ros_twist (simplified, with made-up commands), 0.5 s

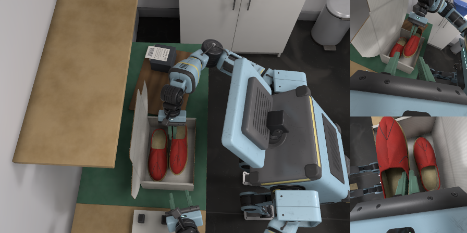R 535 -45 170, 0 49 -87, 100 0 0, 5. L 488 236 331, 21 -84 -49, -97 -24 1, 44. Base. Camera 450 458 1465, 5 -42 -91, -100 -5 -4

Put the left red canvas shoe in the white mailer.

right_twist: {linear: {x: 0.001, y: 0.000, z: -0.134}, angular: {x: 0.01, y: -0.01, z: 0.00}}
right_gripper: {position: 0.000}
left_twist: {linear: {x: 0.000, y: 0.000, z: 0.000}, angular: {x: 0.00, y: 0.00, z: 0.00}}
left_gripper: {position: 0.044}
cmd_vel: {linear: {x: 0.000, y: 0.000}, angular: {z: 0.000}}
